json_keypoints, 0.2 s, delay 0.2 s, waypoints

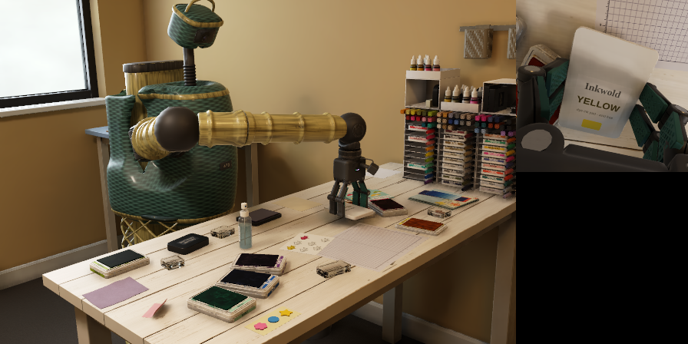R 747 -96 44, -2 1 -100, -23 -97 0, 83. Base. Camera 1505 -1471 542, -60 76 -24, 79 61 -3
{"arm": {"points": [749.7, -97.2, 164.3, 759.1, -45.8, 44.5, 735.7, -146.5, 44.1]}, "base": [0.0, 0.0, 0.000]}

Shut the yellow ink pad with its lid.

{"arm": {"points": [839.9, -65.1, 164.0, 845.1, -18.3, 44.3, 833.4, -110.0, 43.6]}, "base": [0.3, 0.0, -0.001]}
